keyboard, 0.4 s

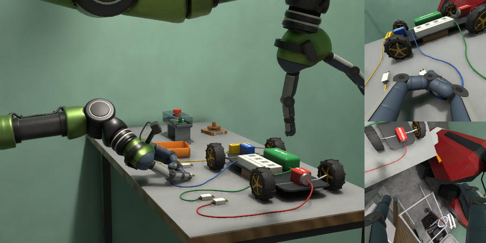R 251 142 864, 44 89 12, 89 -45 3, 126, tips 0 -75 146, 12 74 147, -12 74 147. L 3 341 1160, 86 46 21, 7 31 -95, 0, tips 0 11 148, 12 22 98, -12 -12 146. Camera 359, 0 19 98, 100 0 0

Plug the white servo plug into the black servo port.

L> d13 r47 s1 k8 q6 j3
